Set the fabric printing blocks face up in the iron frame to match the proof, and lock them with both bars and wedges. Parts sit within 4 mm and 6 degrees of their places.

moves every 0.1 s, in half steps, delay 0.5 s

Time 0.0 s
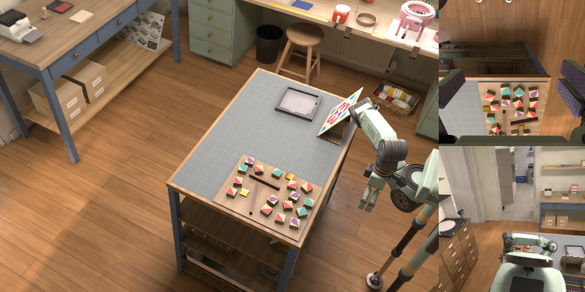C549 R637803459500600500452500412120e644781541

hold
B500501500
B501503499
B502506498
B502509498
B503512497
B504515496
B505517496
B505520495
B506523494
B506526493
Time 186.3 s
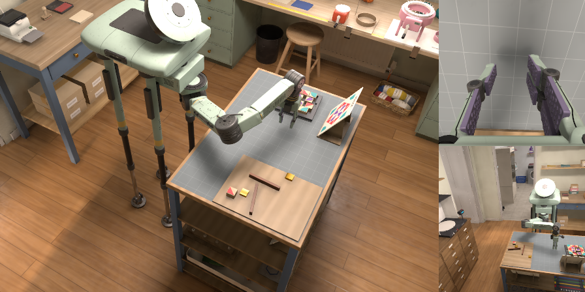C549 R582846590501600500591499458044e512805536

R428500398e396494501
R432500399
R432500399e413498512
R431500401e417484519
R429500401499502502500
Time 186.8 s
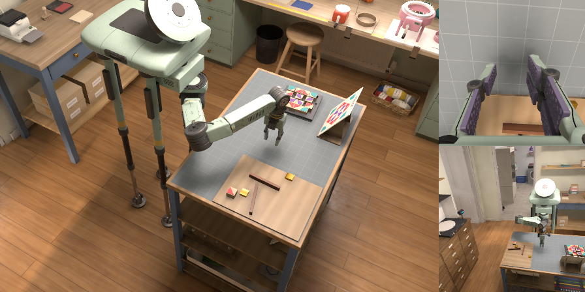C549 R563846562501600500590499457044e482805527

R430500397
R430502399e442496520
R433500402e449482524
R436498410e462490518
R447500422e473504510
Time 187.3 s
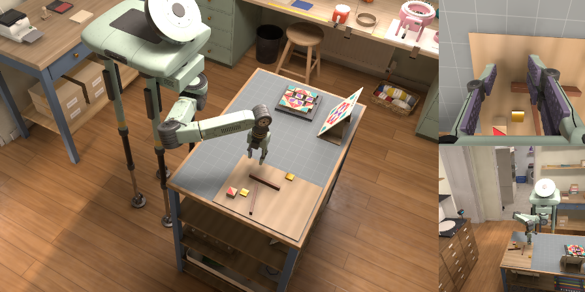C549 R542846532500600500590500457044e452805530

R464504447e484510503
R478508467
R491506484
R498502495
hold
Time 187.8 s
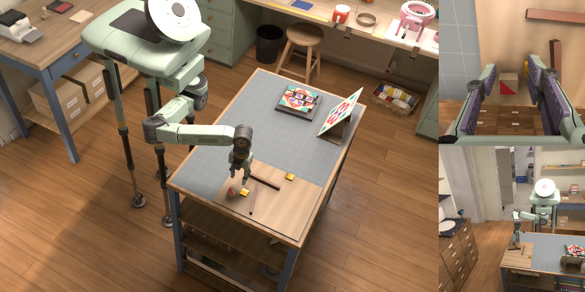C549 R525846508500600501590500457044e441804534

hold
R502510501
R502522501
R502528501
R499528502
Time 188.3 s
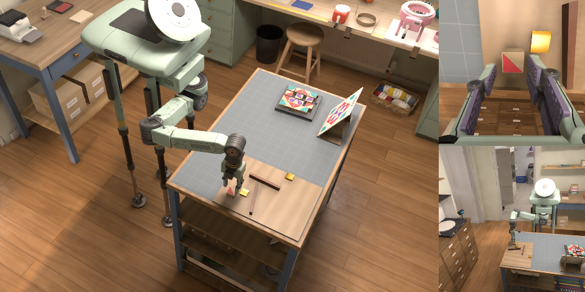C549 R519847500500600500590500457044e438806535

R500522500
R500516500
R502510501
R500504500
hold
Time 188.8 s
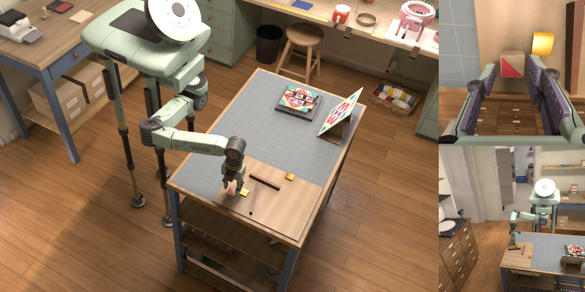C549 R519853500499600500590500457044e438808534

R500500500500500500487
hold
hold
hold
hold
hold
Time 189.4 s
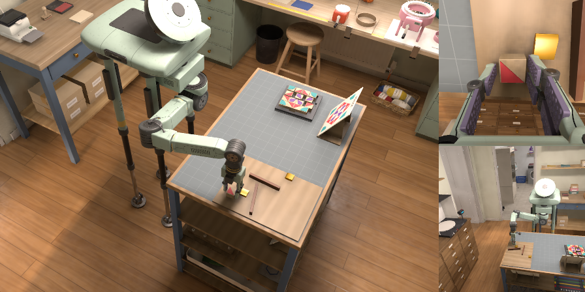C549 R519855500500600500590500457044e437809534

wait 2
R507492511
R519482524
R537466545
R551456567
R564462584
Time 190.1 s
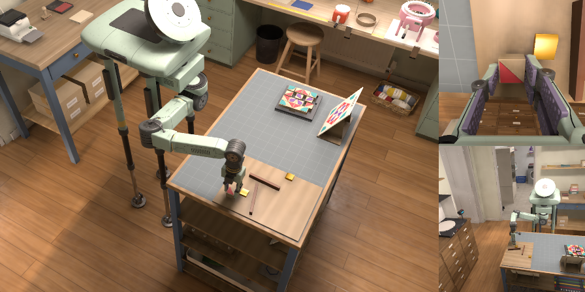C549 R519855500500600500590500457035e437810534

R575476594
R578490598
R576498597
R575500599
R577500599
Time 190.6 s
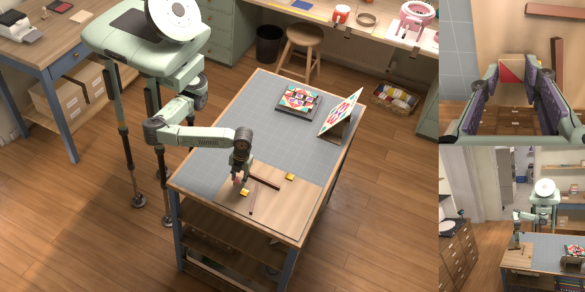C549 R530847514499600499590500456035e444803533

R578500598501498498500
R576500597e588494497
R576500597e599508497
R576500597e602506504
R576500597e602490519
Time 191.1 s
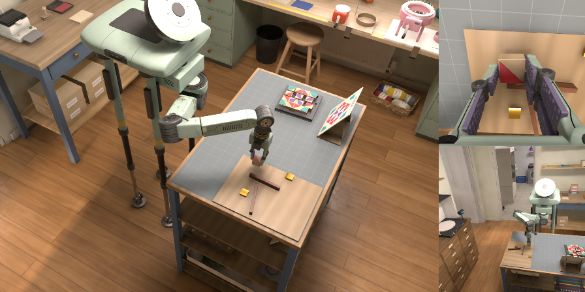C549 R551845541499600499590501457035e463797530

R575500599e603490526
R577500599e612516525
R576500597e609518532
R576502597e602502547
R576500597501498498500
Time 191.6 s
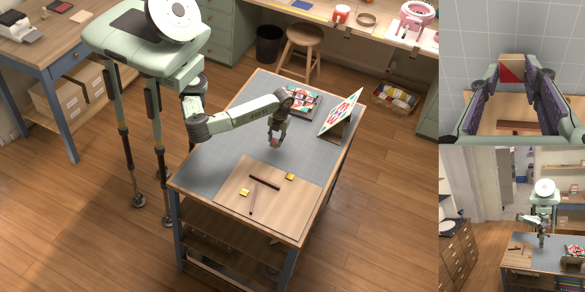C549 R570845565499600499590500457035e485797531

R577500599
R577500599
R576500597
R577500595
R580500598
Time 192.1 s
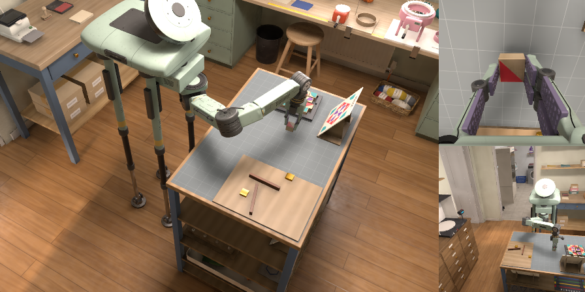C549 R593845594499600500591501458036e520797543

R577500595
R567500585
R559500572
R542500549
R525500530501498498500
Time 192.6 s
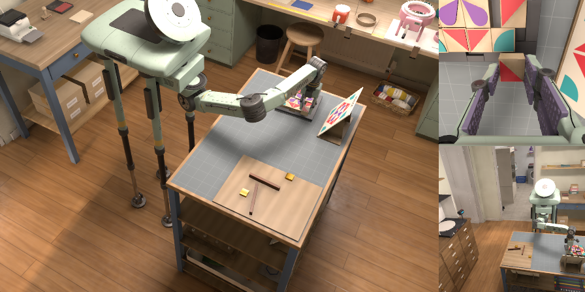C549 R612846618499600500591501458036e539797561

R513500511
hold
hold
hold
R499508497
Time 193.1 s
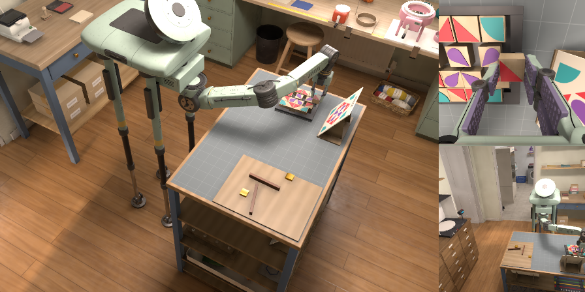C549 R627846638499600500591500458036e554800585

R497518497
R499526497
R500526500
R495518502
R490508503
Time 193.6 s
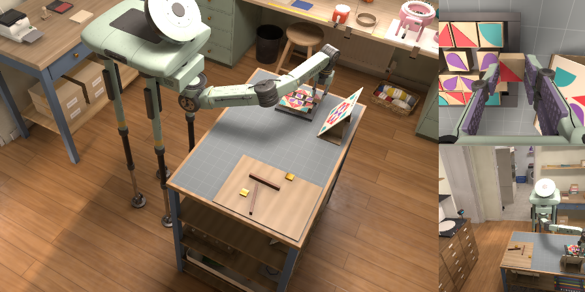C549 R628846639500600500591500459036e555800587

R482502509
R474502512
R470502513
R470502513
R477502511
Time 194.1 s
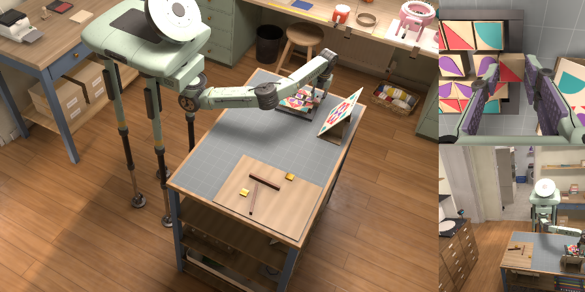C549 R627851639500600500591500459036e555802585

R485500507
R490498505
hold
R508500496
R515500493
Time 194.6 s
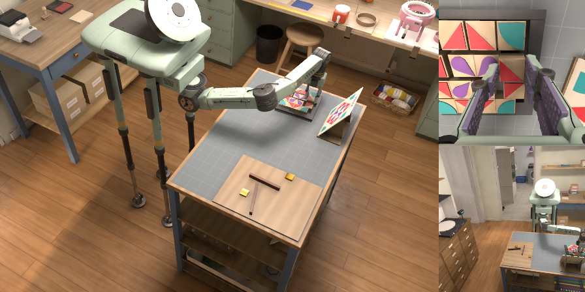C549 R620852642500600500591500459036e554801582

R515502493
R513502494
R508504496
R503506499
R500510500
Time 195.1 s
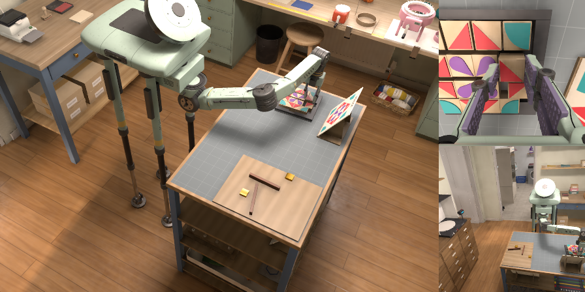C549 R620851642500600500591500459036e553801582

R500512500
R500512500
R500510500500500500510
R500506500500500500504
hold
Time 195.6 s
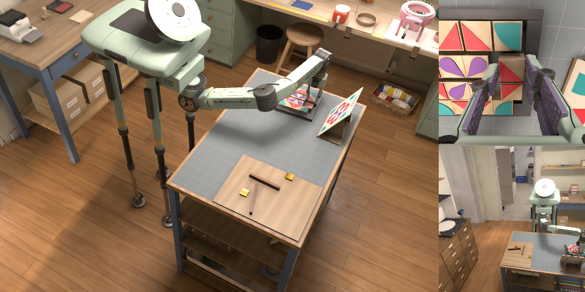C549 R622853641500600500591500459036e554802582

hold
hold
hold
hold
hold
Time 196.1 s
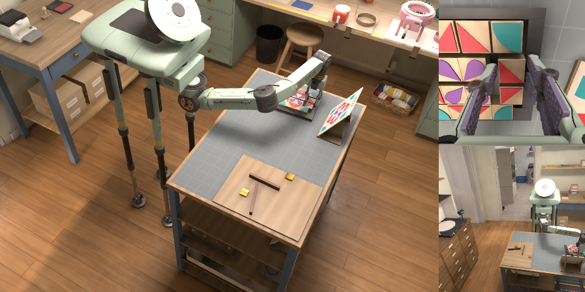C549 R622855641500600500591500459042e554803582

R500494500
R499484497500502500500
R493470489500504500500
R485460476500510500500
R470466453500518500500
R456478433500526500480
R445490415500534500500
R438498406499540502500e438496410
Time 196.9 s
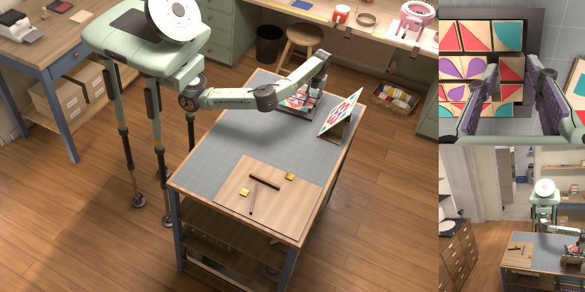C549 R622853641500600500591500458040e554802582

R433500400499542502500e433512406
R434500398501540503500e426506415
R434500398501540503500e417496424
R432500398499540502500
R433502400499540502500
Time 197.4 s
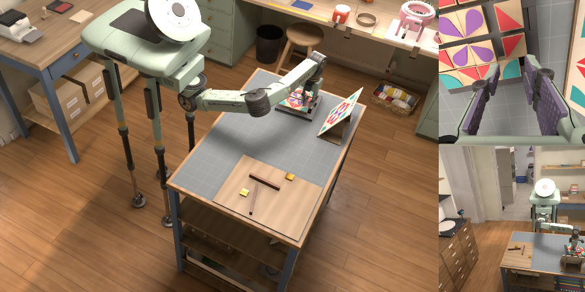C549 R609846621501600500576499435026e541796563

R433500400499542502500
R435500401499540502500
R435500401499540502500
R433500400499540502500
R433500400499540502500
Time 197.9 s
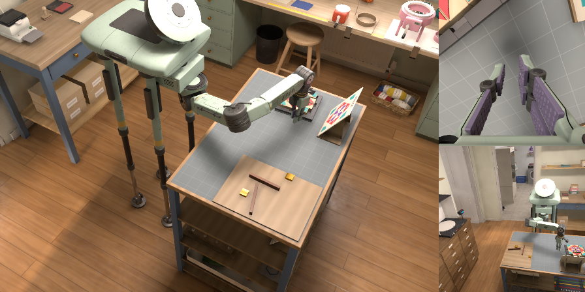C549 R591846594501600500547500412020e517796542

R435500401499540502500
R434500398500540500500
R433500400500540500500
R435500401499540502500
R437500401499540502500
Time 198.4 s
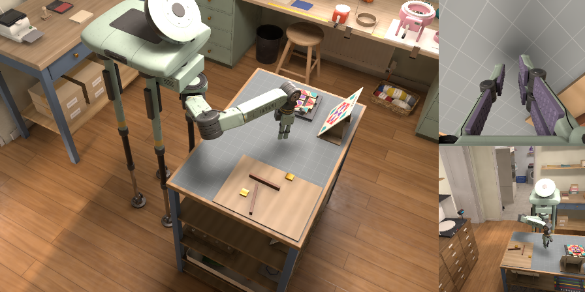C549 R573846567500600500511500401020e490795532

R437502401499540502500
R440500411500536500500
R449500427500530500500
R464504445499522502500
R480508467499512502500
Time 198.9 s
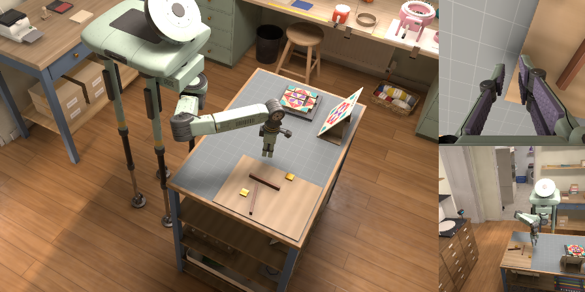C549 R557846543500600500477500403020e470796531

R493506485497506501500
hold
hold
R499500502
hold
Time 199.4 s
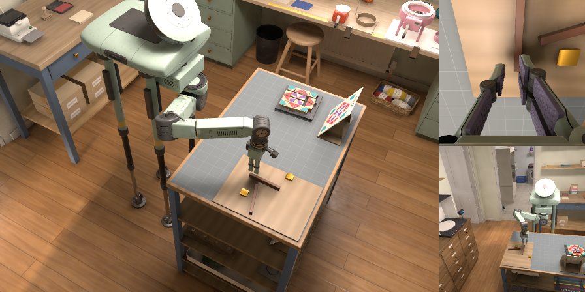C549 R543847523500600501450501413020e454797532

R500510500
R502520501
R500528500
R500528500
R500522500
